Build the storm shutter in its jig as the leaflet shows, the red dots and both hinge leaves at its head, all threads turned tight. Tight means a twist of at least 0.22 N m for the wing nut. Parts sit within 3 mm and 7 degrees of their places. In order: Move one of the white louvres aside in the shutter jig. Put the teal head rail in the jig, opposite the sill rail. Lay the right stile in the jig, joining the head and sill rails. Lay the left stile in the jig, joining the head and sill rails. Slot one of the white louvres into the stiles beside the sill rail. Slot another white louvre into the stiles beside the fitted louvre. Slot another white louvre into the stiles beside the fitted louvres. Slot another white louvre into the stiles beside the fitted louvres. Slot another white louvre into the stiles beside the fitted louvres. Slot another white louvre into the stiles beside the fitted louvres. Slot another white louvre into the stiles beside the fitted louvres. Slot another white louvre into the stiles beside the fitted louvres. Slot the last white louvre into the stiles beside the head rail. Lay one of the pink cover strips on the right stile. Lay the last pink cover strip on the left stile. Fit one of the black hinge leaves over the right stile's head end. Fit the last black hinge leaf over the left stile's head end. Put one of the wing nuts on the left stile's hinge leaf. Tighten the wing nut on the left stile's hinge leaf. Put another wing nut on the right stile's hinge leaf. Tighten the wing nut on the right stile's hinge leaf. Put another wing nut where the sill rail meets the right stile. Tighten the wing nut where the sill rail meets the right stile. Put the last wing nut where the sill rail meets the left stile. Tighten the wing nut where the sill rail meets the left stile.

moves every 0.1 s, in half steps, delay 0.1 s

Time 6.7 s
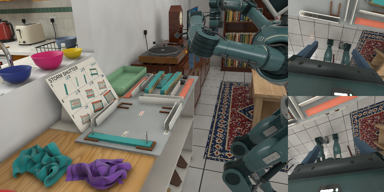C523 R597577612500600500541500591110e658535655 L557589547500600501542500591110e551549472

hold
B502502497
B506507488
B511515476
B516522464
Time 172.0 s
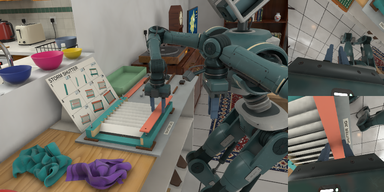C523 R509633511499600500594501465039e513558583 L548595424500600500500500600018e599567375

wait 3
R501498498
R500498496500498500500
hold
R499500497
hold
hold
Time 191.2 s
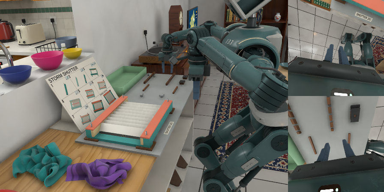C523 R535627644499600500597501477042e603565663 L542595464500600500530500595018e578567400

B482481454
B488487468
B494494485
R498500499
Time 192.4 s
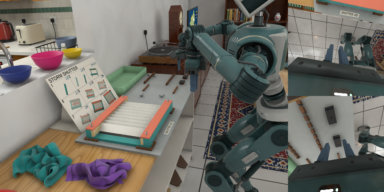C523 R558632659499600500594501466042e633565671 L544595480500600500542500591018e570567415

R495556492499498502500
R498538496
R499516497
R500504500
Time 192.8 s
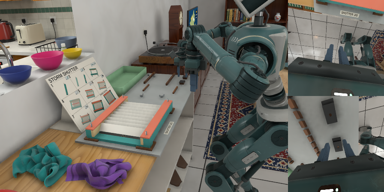C523 R557642657498600499594501467042e631569671 L544595480500600500542500591018e570567415

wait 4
R498500499
hold
R498500499
hold
hold
R502504501
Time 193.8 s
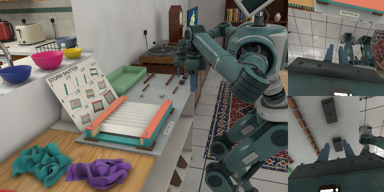C523 R557642657498600499594502467042e630569671 L544595480500600500542500591018e570567415

R503510502
R503520502
R503528502501502498500
R503530502
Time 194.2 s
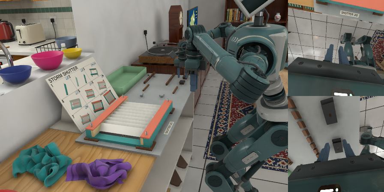C523 R557644657498600499594502467042e630569671 L544595480500600500542500591018e570567415

R502528501
R502522501
R500514500
hold
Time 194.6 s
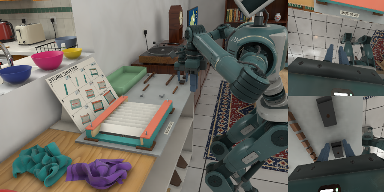C523 R558650658499600500594501466042e629571670 L544595480500600500542500591018e570567415

R500502500
R500500500500500500460
R500500500500500500460
R500500500500500500461
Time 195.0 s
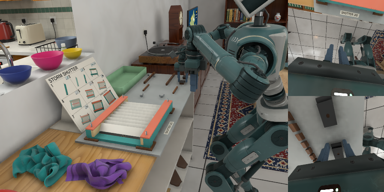C523 R558651658499600500594501466039e629571670 L544595480500600500542500591018e570567415

hold
hold
hold
R500492500
R501482498
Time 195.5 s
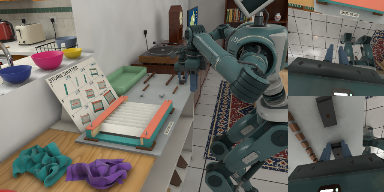C523 R558651658499600500594501466032e629571670 L544595480500600500542500591018e570567415

R496468491
R493460477
R483462448e477482496
R475472425e460482492
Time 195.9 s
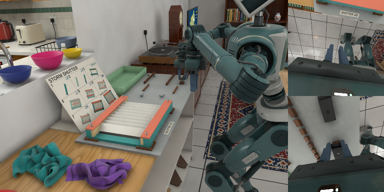C523 R557644654499600500594501466032e629570670 L544595480500600500542500591018e570567415

R469482404501500498500
R467486396
R465486391
R465488388502500501500
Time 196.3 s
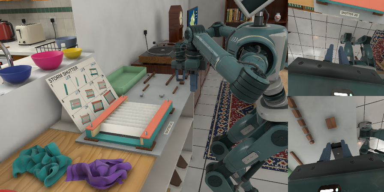C523 R550640634500600501594501466032e618567668 L544595480500600500542500591018e570567415

R465488388503500499500e413488459
R465488391 Le500500500
R465486391
R465486391500500500500
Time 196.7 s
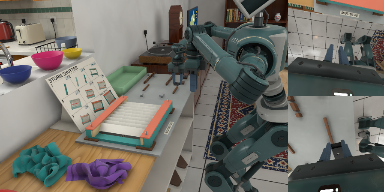C523 R543637611501600503594500466032e600565660 L544595480500600500542500591018e570568415

R467490392
R465488391502500501500
R465488391
R465486391503500499500
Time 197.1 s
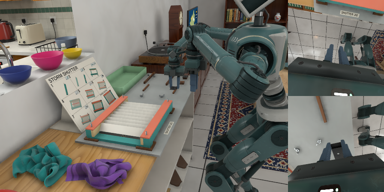C523 R536635588501600504594501466032e583564646 L544595480500600500542500591018e570567415

R465488391
R466488393
R470496410
R477504430500500500500
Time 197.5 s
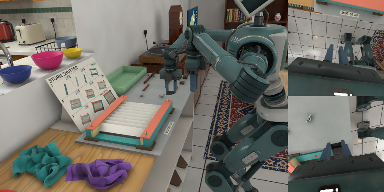C523 R529633565502600505594500466032e570565627 L544595480500600500542500591018e570567415

R487512460
R495514481
hold
R498502499
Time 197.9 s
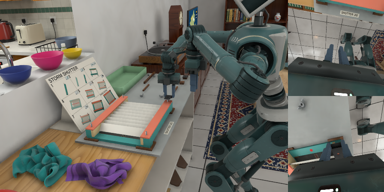C523 R527635557502600506594500466032e566567617 L544595480500600500542500591018e570567415

hold
hold
R500504500
R500508500500502500500
R500510500
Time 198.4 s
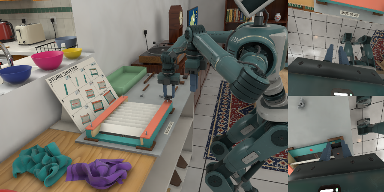C523 R526635557502600506594500466032e566567617 L544595480500600500542500591018e570567415

R499508502
R500510500
R500512500497500501500
R498514499493500503500
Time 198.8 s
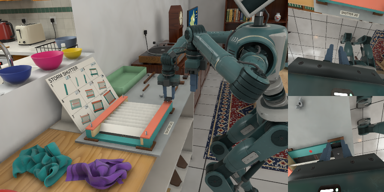C523 R526637557502600506594500465032e566568616 L544595480500600500542500591018e570567415

R498514499491500504500
R501512498493500503500
R501508498
R500506500497500501500
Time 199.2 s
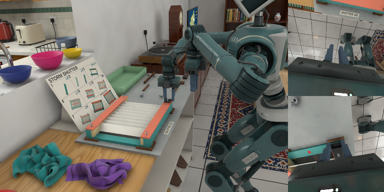C523 R526640557500600501594501465032e567570619 L544595480500600500542500591018e570567415

hold
R500500500500500500500
hold
R500500500500500500513
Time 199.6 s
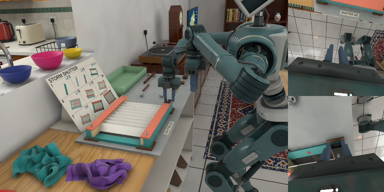C523 R526641557499600500594501465032e567571619 L544595480500600500542500591018e570567415

R500502500500500500500
hold
R500500500
hold
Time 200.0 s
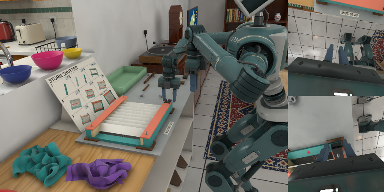C523 R526641557499600500594501465045e567571619 L544595480500600500542500591018e570567415

R500492500
R500482500
R501470505
R504462512
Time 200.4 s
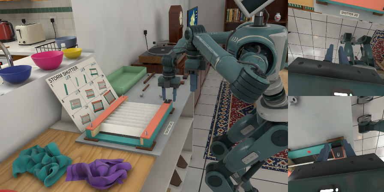C523 R526639557499600500594501465045e567570619 L544595480500600500542500591018e570567415

R511464532
R518476555
R524490580
R529500595500500500497
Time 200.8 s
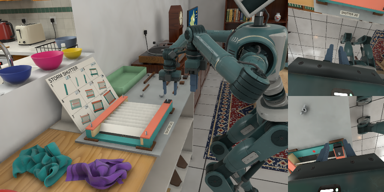C523 R529632563499600500594501465045e570566626 L544595480500600500542500591018e570567415

R534506602e554492584
R535508605e561494581
R535508605e563496573
R533506604501498498500
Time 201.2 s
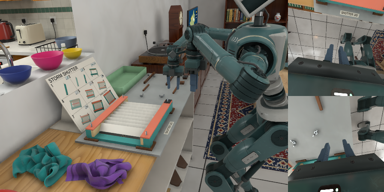C523 R535633584499600500594501465042e581565644 L544595480500600500542500591018e570567415

R533506604
R535508605
R533508604
R535508605
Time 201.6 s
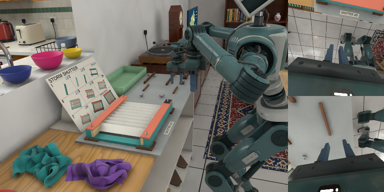C523 R542634606499600500594501466042e597565658 L544595480500600500542500591018e570567415

R535506605
R536506603
R535506605e573498525
R534508607
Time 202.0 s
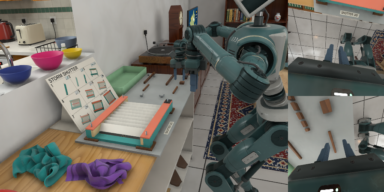C523 R550636628499600499594501466042e614567667 L544595480500600500542500591018e570567415

R532506606
R533506604
R533506604
R533506604
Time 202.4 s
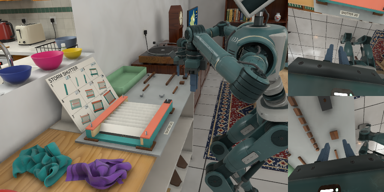C523 R556637651499600499594501466042e629567670 L544595480500600500542500591018e570568415

R533506604
R534508602
R531512589
R522514572
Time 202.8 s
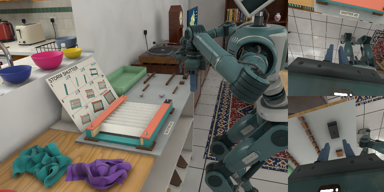C523 R563638673499600499594501466042e638569671 L544595480500600500542500591018e570568415

R514514546
R507512523
R502508508
hold
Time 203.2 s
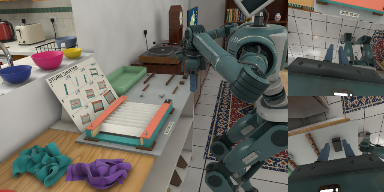C523 R567641683499600499594501466042e641570671 L544595480500600500542500591018e570568415

hold
hold
R501504498
R500510500500498500500
R500520500e495498501
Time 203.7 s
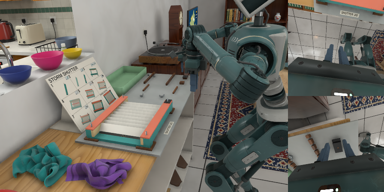C523 R567642684498600500594501466042e640570671 L544595480500600500542500591018e570568415

R500528500e492498502
R498532499
R501530498
R501522498
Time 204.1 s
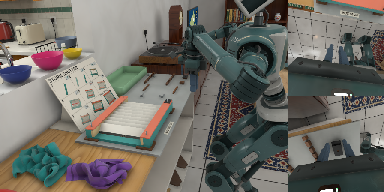C523 R567647684499600500594501466042e639570671 L544595480500600500542500591018e570567415

R500514500
hold
hold
R500500500500500500460
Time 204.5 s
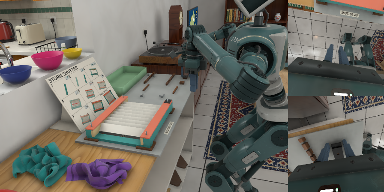C523 R567651684499600500594501466042e638571671 L544595480500600500542500591018e570567415

R500500500500500500460
R500500500500500500463
hold
hold
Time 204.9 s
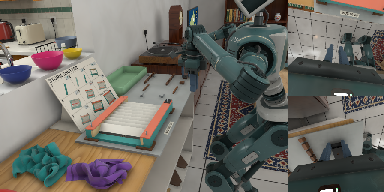C523 R567651684499600500594501466032e638571671 L544595480500600500542500591018e570567415

hold
R500492500
R500482500
R494468494500502500500
R487460487500504500500
R466460470500508500500
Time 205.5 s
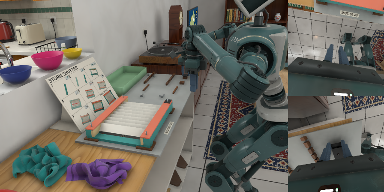C523 R566647683499600500594501466032e639571671 L544595480500600500542500591018e570567415

R449466453500510500500
R432472438500514500500
R425476431500516500500
R419478425500516500500e420486485
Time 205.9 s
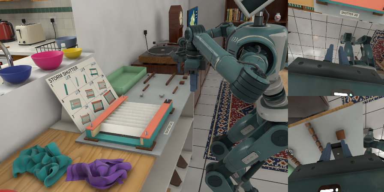C523 R557640674499600500591501459032e632569671 L544595480500600500542500591018e570567415

R421480427500516500500e421484480
R418478427499516502500
R421478427499516502500
R421478427500516500500
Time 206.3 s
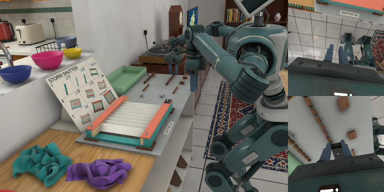C523 R540635659499600500586501448032e614566667 L544595480500600500542500591018e570568415

R421478427500518500500
R421478427500518500500
R422478428500516500500
R426480432500514500500
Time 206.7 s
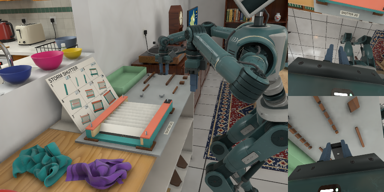C523 R523630643499600500578500438032e597565658 L544595480500600500542500591018e570568415

R432482438501514503500
R449486453501510503500
R466490470500506500500
R486496489500504500500
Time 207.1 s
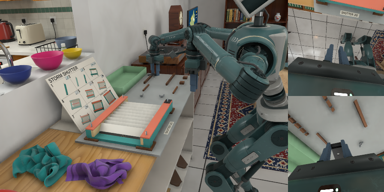C523 R509626630499600500572501431032e583565646 L544595480500600500542500591018e570568415

R496498495
hold
hold
B500500501
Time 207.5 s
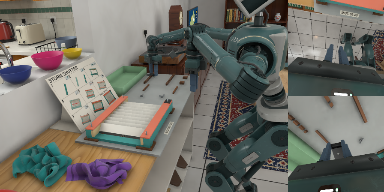C523 R507626629499600500571501429032e581565644 L544595480500600500542500591018e570568415

B502499509
B506497523
B511495539
B515493553
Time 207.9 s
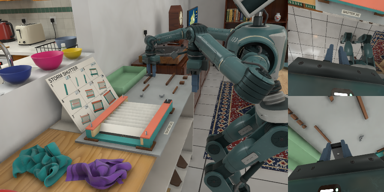C523 R502626624499600500574501433032e578565644 L545595478500600500538500593018e573568414

B518492564
B519491570
B519491571
B518492569
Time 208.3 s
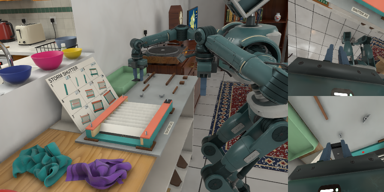C523 R482626604499600500585501448032e553565637 L551595468500600500520500598018e590568410

B517492563
R500500500 B514493553
B510495538
B506497523
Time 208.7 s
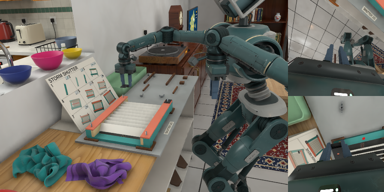C523 R467626582499600500593501463032e530565627 L559595460500600500502500600018e608568410

hold
hold
hold
hold
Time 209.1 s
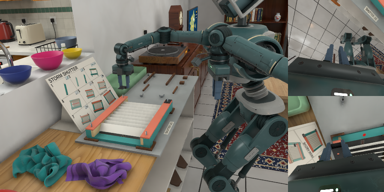C523 R465626579499600500594501466032e525565624 L560595459499600500500500600018e612568411

hold
R502510501503500499500
R503520502505500499500
R502532504507500497500
R501536503507500497500
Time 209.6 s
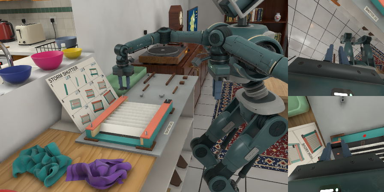C523 R465628579500600502594501466032e525565623 L560595459500600500500500600018e612568410

R502532501
R502520501
R502508501502500501500
R500504500
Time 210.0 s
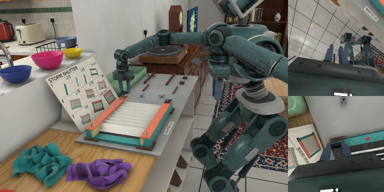C523 R465634579501600505594501466032e525568621 L560595459500600500500500600018e612568411

hold
hold
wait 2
R502498501
hold
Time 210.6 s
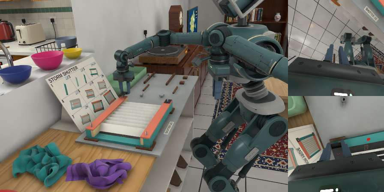C523 R465635579501600505594501466032e525569621 L560595459500600500500500600018e612568411

R501500503
hold
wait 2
R499500497
R499500495498500499500
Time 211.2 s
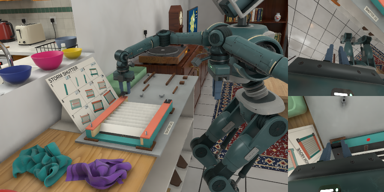C523 R466635579501600505594501466032e525568622 L560595459500600500500500600018e612568411

R499500495
hold
hold
hold
R497500501
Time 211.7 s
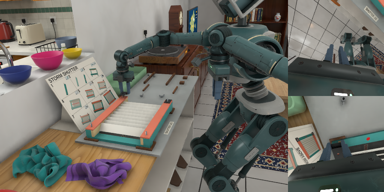C523 R465635579501600505594501466032e524569621 L560595459500600500500500600018e612568411

R495500501
R498500499
R503498499
R503498499
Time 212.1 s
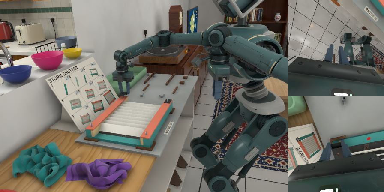C523 R465635579501600505594500466032e524569620 L560595459500600500500500600018e612568411

hold
hold
R500504500
R500506500
R502508501
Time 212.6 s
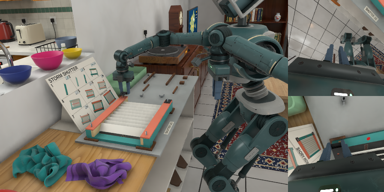C523 R465635579501600505594501466032e524569621 L560595459500600500500500600018e612568411

R502508501
R500510500
R500512500497502501500
R498514499493502503500
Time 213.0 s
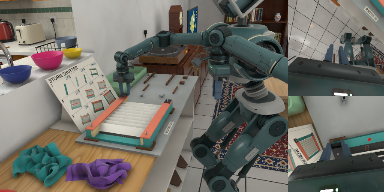C523 R465637579501600505594500466032e524570621 L560595459500600500500500600018e612568411

R498514499491500504500
R501512498
R501510498496500502500
hold
